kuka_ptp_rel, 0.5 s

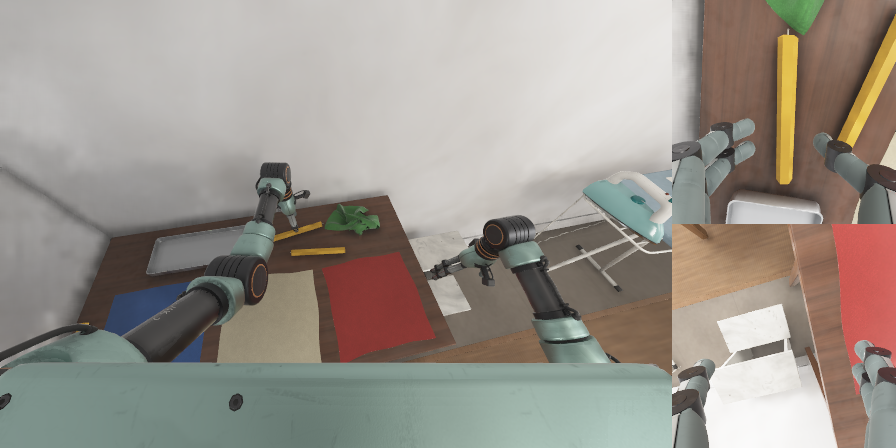R joints -4 36 110 38 -102 -78, 397 -366 913, 0 0 -100, 0 100 0, 126, tips 0 -75 146, 12 74 147, -12 74 147. L joints 38 -7 55 -3 -92 24, 612 172 880, 2 -7 -100, -94 -34 0, 55, tips 0 37 146, 12 -35 146, -12 -35 146. Torso joints 807. Base. Head 0 55. Camera 126 22 1560, 57 -1 -82, 0 -100 1

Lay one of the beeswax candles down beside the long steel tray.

L: PTP_REL {A1 0.38, A2 0.06, A3 -2.95, A4 0.07, A5 2.57, A6 0.13}
L: GRIP(54.5)
